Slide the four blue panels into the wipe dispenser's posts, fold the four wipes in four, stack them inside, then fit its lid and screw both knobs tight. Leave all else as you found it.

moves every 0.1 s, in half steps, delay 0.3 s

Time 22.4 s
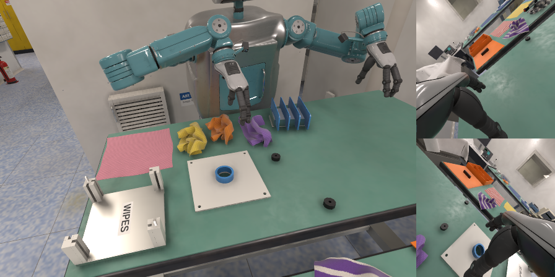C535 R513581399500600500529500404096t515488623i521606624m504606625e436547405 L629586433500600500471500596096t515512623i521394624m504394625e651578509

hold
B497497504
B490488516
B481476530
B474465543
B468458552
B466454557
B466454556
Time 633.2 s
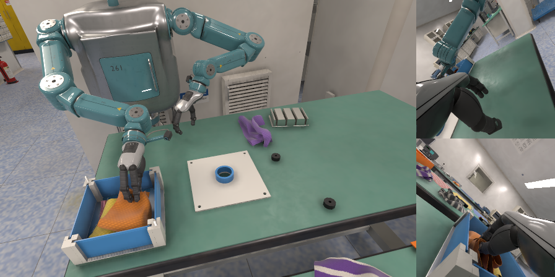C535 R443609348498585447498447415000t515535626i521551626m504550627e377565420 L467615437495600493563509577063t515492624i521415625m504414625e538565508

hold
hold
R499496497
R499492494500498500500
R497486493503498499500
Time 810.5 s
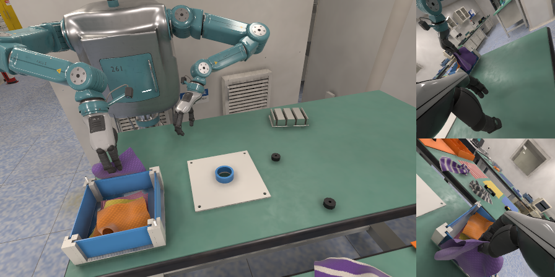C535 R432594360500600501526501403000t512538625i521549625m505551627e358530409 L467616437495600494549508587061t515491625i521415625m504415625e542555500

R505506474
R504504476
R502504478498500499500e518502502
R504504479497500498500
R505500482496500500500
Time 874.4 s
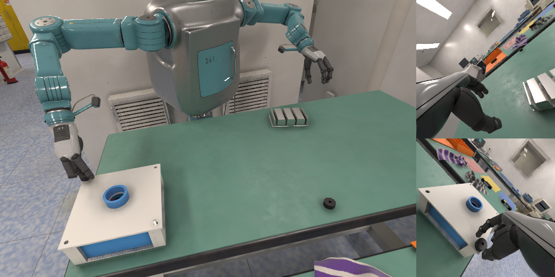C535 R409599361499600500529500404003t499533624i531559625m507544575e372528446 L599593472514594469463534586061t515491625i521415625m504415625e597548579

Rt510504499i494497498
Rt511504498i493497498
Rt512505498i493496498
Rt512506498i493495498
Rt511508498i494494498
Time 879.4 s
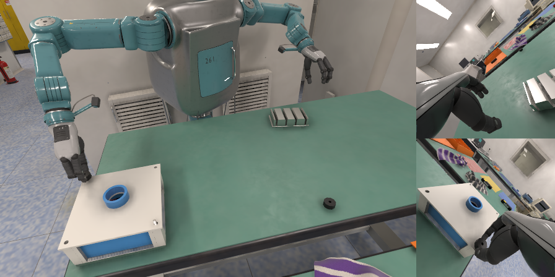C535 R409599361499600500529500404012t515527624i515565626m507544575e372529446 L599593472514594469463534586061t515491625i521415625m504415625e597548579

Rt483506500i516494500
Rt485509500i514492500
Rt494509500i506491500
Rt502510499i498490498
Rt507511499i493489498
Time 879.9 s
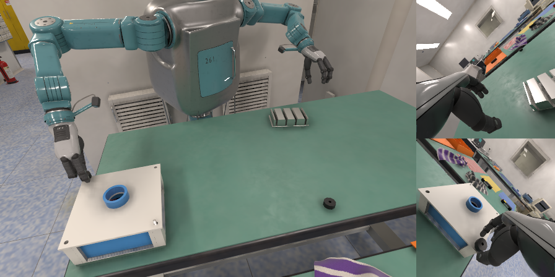C535 R409599361499600500529500404017t505525624i526568626m507544575e372528446 L599593472514594469463534586061t515491625i521415625m504415625e597548579

Rt508506499i494493498
R501500498498500499500t508505500
Rt509504499i496496498
Rt510505499i495497498
Rt511505498i493497498
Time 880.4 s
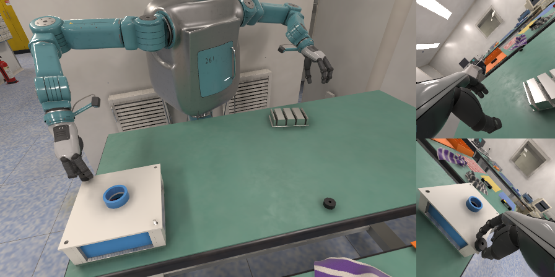C535 R409599361499600500529500404002t500534624i529558625m507544575e372528446 L599593472514594469463534586061t515491625i521415625m504415625e597548579

Rt511506498i492497498
Rt512506498i493496498
Rt511508498i494494498
Ri496493498
Rt504499499i496502500
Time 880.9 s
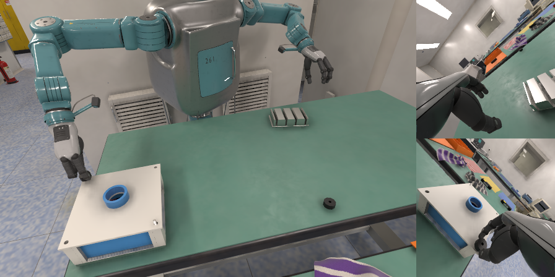C535 R409599361500600499529500404009t507529624i523562626m507544575e372529446 L599593472514594469463534586061t515491625i521415625m504415625e597548579

Rt503497499i498505500
Rt502495499i498506500
Rt498497500i502505500
Rt490499500i509501500
Rt484504500i516496500
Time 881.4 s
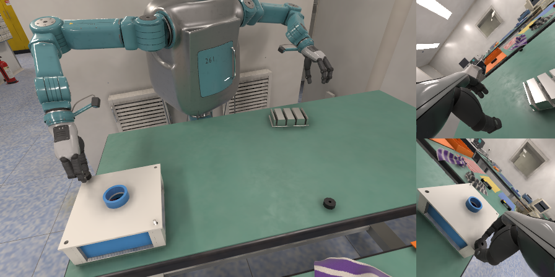C535 R409599361500600499529500404014t515526624i515566626m507545575e372529446 L599593472514594469463534586061t515491625i521415625m504415625e597548579

Rt483508500i516492500
Rt490509500i509491500
Rt499510500i501491499
Rt507511499i495490498
Rt508510500i494490498
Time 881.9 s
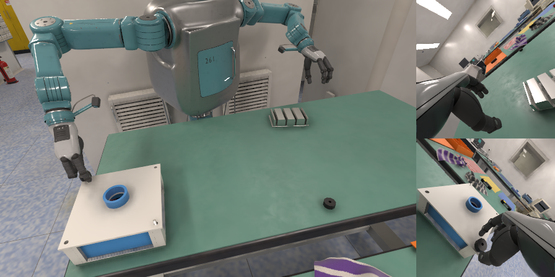C535 R409599361500600499529500404014t501526624i530567626m507544575e372529446 L599593472514594469463534586061t515491625i521415625m504415625e597548579

R500500500t508505500i495495499
Rt508504500
Rt510504499i495497498
Rt511504499i494497498
Rt512504498i493497497
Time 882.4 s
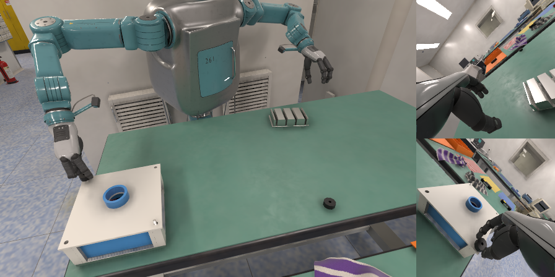C535 R409599361500600499529500404002t500534624i529558626m507544575e372529446 L599593472514594469463534586061t515491625i521415625m504415625e597548579

Rt512505498i492496498
Rt512507498i493494498
Rt511508498i494493498
hold
Rt505498500i498503500
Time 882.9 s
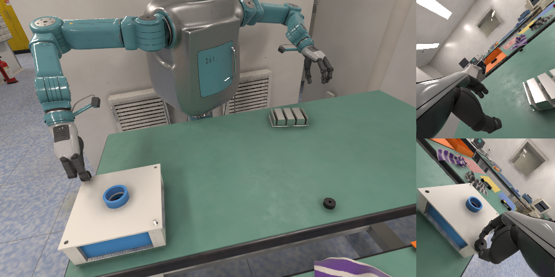C535 R409599361500600499529500404010t507529624i522564625m507544575e372529446 L599593472514594469463534586061t515491625i521415625m504415625e597548579

Rt503495499i499506500
Rt500495499i501505500
Rt492498500i506503500
Rt485502500i513498500
Rt482507500i516493500
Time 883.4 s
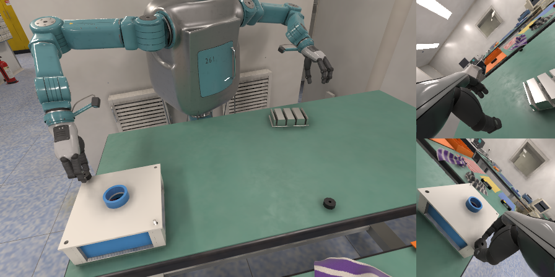C535 R409599361500600499529500404015t516526624i515567626m507545575e372529446 L599593472514594469463534586061t515491625i521415625m504415625e597548579

Rt487509500i512491500
Rt496510500i504491499
Rt504510500i497491499
Rt508510499i494490498
Rt508506500i495494499
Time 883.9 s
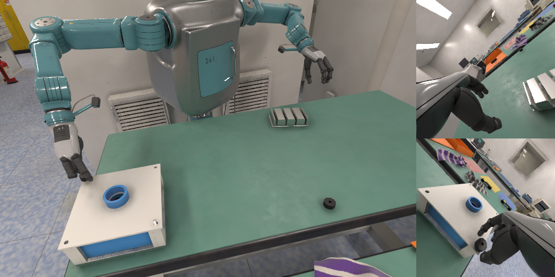C535 R409599361500600499529500404011t498528624i531565626m507544575e372529446 L599593472514594469463534586061t515491625i521415625m504415625e597548579

Rt508504500
Rt509504499i495496498
Rt510504499i494497498
Rt511504498i493497497
Rt512505498i493496498
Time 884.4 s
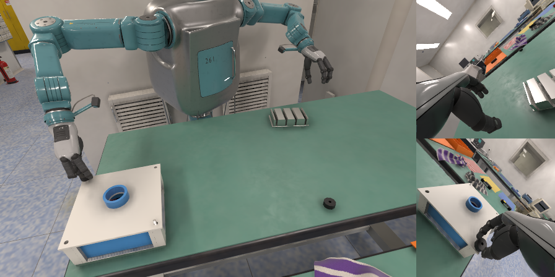C535 R409599361500600499529500404002t500534624i529558626m507544575e372529446 L599593472514594469463534586061t515491625i521415625m504415625e597548579

Rt512506498i493495498
Rt511507498i494494498
Rt509508498
Rt505499500i497502500
Rt503496500i498505501
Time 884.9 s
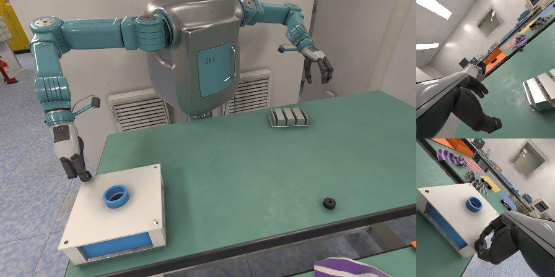C535 R409599361500600499529500404010t509528624i520564626m507544575e372529446 L599593472514594469463534586061t515491625i521415625m504415625e597548579

Rt502495499i499506500
Rt497497500i504504500
Rt489500500i511500500
Rt483505500i516495500
Rt484509500i515492500
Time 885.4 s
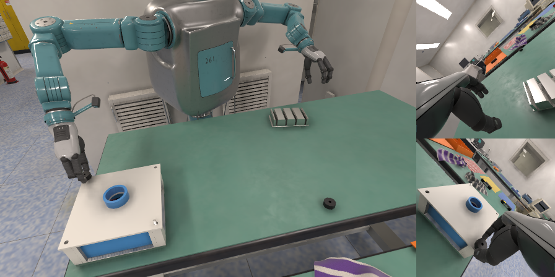C535 R409599361500600499529500404017t516525624i514568626m507545575e372529446 L599593472514594469463534586061t515491625i521415625m504415625e597548579

Rt491509500i507492500
Rt500510500i499491499
Rt507510499i494490498
Rt509507500
Ri496495498
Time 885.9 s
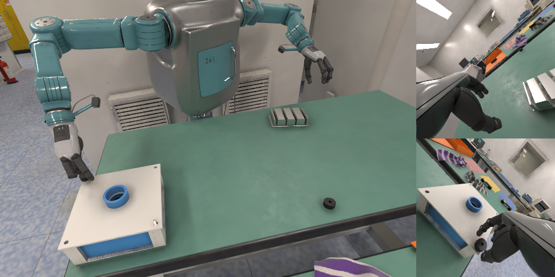C535 R409599361500600499529500404009t497530624i533563626m507544575e372529446 L599593472514594469463534586061t515491625i521415625m504415625e597548579

Rt509504499i496495498
Rt510504499i495496498
Rt511504498i493496498
Rt512505498i492496498
Rt512506498i492495498
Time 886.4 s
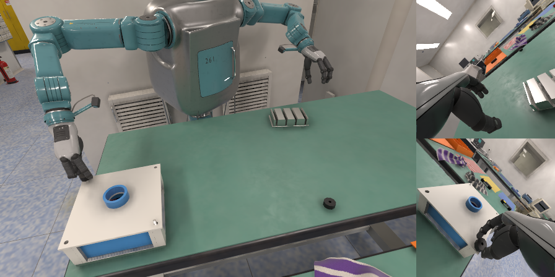C535 R409599361500600499529500404003t500534624i529559626m507544575e372529446 L599593472514594469463534586061t515491625i521415625m504415625e597548579

Rt512507498i493494498
Rt510509498i495493498
Rt506500500i497502500
Rt503497500i498504500
Rt502495500i499506500
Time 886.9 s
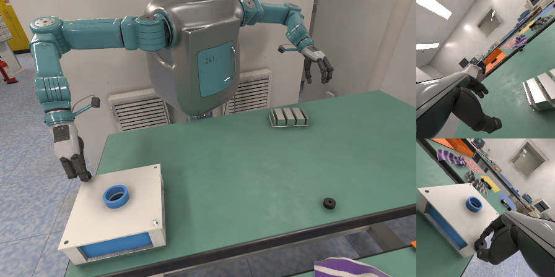C535 R409599361500600499529500404012t511528624i518564626m507544575e372529446 L599593472514594469463534586061t515491625i521415625m504415625e597548579

Rt499496500i501504500
Rt492499500i508502500
Rt485504500i514497500
Rt483508500i516492500
Rt489509499i511491499
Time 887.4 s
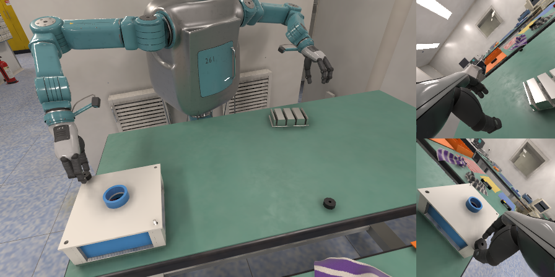C535 R409599361500600499529500404019t516523624i515570626m507545575e372529446 L599593472514594469463534586061t515491625i521415625m504415625e597548579

Rt498509499i503491499
Rt505510499i496490498
Rt508510499i494490498
Rt508506500i495494499
Rt508504500i496496499
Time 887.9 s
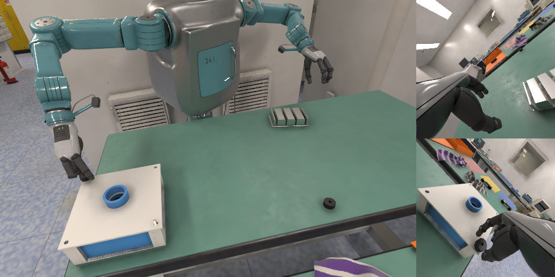C535 R409599361500600499529500404006t498532624i533561625m507545575e372529446 L599593472514594469463534586061t515491625i521415625m504415625e597548579

Rt509504499i495497498
Rt510504499i494497498
Rt511504499i493497498
Rt512505498i492496498
Rt512506498i492495498
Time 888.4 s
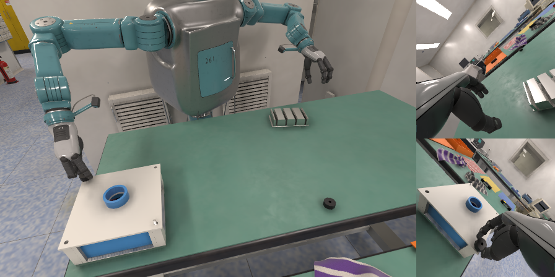C535 R409599361500600499529500404004t502533624i528559626m507544575e372529446 L599593472514594469463534586061t515491625i521415625m504415625e597548579

Rt512508498i494494498
hold
Rt505499499i498503500
Rt502496499i498505500
Rt500495500i499505500
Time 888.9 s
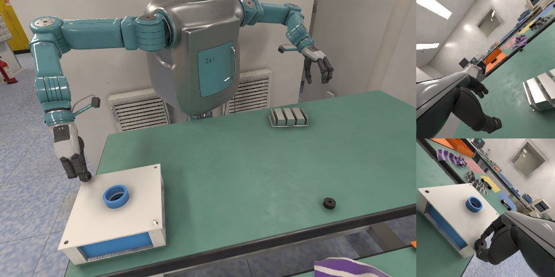C535 R409599361500600499529500404012t512527624i517565626m507544575e372529446 L599593472514594469463534586061t515491625i521415625m504415625e597548579

Rt494497500i504503500
Rt487501500i512499500
Rt483506500i516494500
Rt485508500i514492500
Rt494509500i506492500
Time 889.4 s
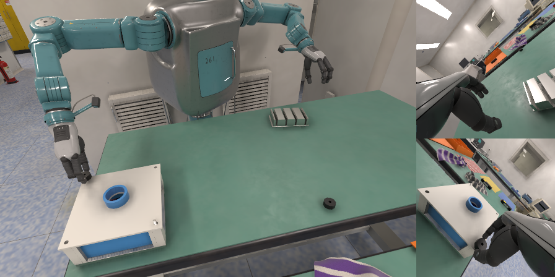C535 R409599361500600499529500404019t515523624i516570626m507545575e372529446 L599593472514594469463534586061t515491625i521415625m504415625e597548579

Rt503510500i499491499
Rt508511499i494490498
Rt509507500
Rt508505499i496496498
Rt508504499i495496498
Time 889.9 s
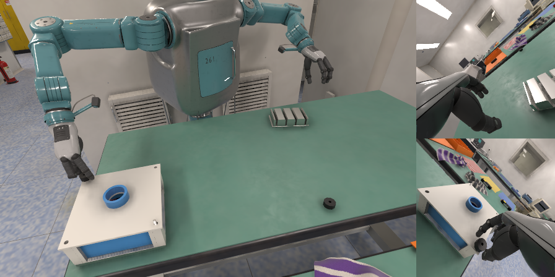C535 R409599361500600499529500404004t498533624i532560626m507544575e372529446 L599593472514594469463534586061t515491625i521415625m504415625e597548579

Rt509504499i494497498
Rt510504499i493497498
Rt512505498i493496498
Rt512506498i493495498
Rt512507498i494494498
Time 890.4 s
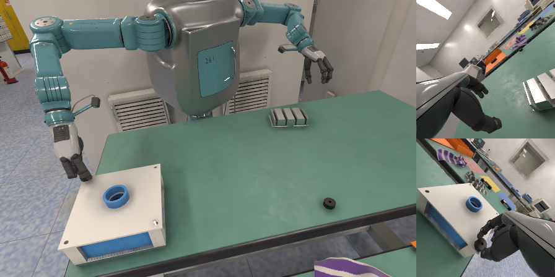C535 R409599361500600499529500404005t502532624i527560626m507544575e372529446 L599593472514594469463534586061t515491625i521415625m504415625e597548579

Ri496493498
Rt505499500i496502500
Rt503497499i498505500
R502500501t503495499i499506500
Rt498496500i502504500
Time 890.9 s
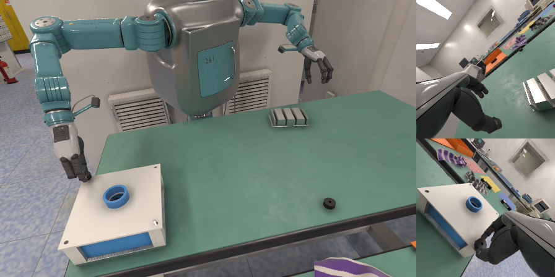C535 R408599361500600499529500404012t513528624i516564626m507544575e372529446 L599593472514594469463534586061t515491625i521415625m504415625e597548579

Rt490499500i509501500
Rt483504500i515496500
Rt483509500i516492500
Rt490509500i509491500
Rt500510500i501491499
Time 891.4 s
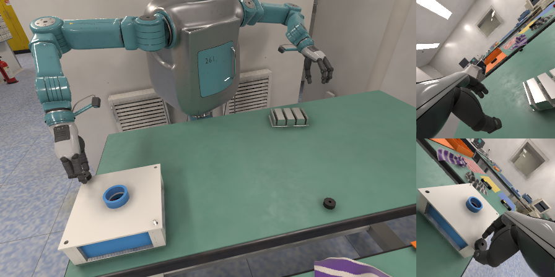C535 R409599361500600499529500404019t513523624i518570626m507545575e372529446 L599593472514594469463534586061t515491625i521415625m504415625e597548579

Rt507510499i495490498
Rt508510499i494491498
Rt508505500i496495499
Rt508504500i495496499
Rt509504499
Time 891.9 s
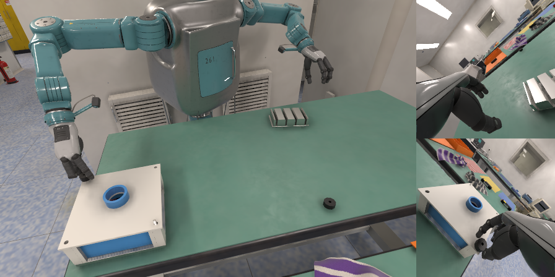C535 R409599361500600499529500404002t499534624i531558625m507545575e372529446 L599593472514594469463534586061t515491625i521415625m504415625e597548579

Rt511504499i494497498
Rt512504498i493496497
Rt512505498i492496497
Rt512507498i493494498
Rt511508498i495493498
